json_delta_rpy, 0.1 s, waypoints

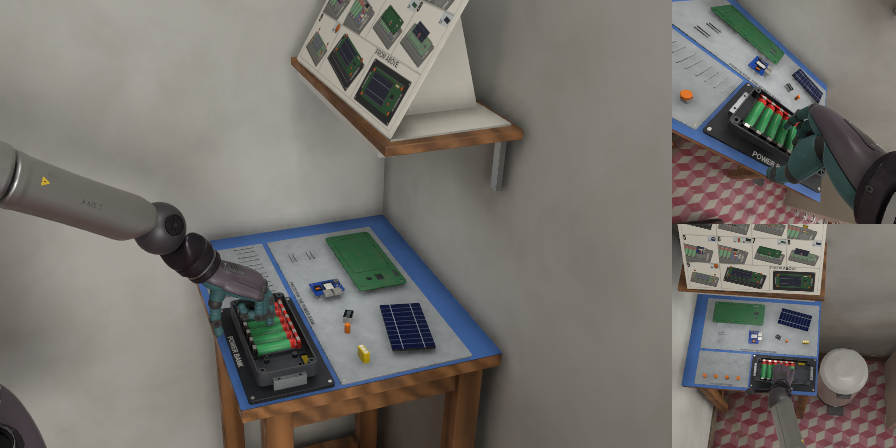R 492 -15 44, 2 -1 -100, 95 -31 2, 46, tips 15 5 125, 15 89 125, 6 43 74, -9 40 66, -21 39 59. Base. Camera -9 -928 771, 53 71 -47, 80 -60 0

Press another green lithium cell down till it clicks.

{"arm": {"position": {"x": 4.8, "y": 18.7, "z": -15.6}, "rotation": {"roll": 0.0, "pitch": 0.9, "yaw": 0.0}, "thumb": {"thumb_x": 0.0, "thumb_y": 0.1, "thumb_z": 0.0}, "index": {"index_x": -0.1, "index_y": 0.4, "index_z": 0.4}, "middle": {"middle_x": -0.3, "middle_y": 0.1, "middle_z": -0.5}, "ring": {"ring_x": -0.1, "ring_y": -0.5, "ring_z": -0.5}, "little": {"little_x": 0.5, "little_y": 0.1, "little_z": -0.5}}, "base": {"forward": -0.1, "left": 0.3, "turn_left": 0.0}}
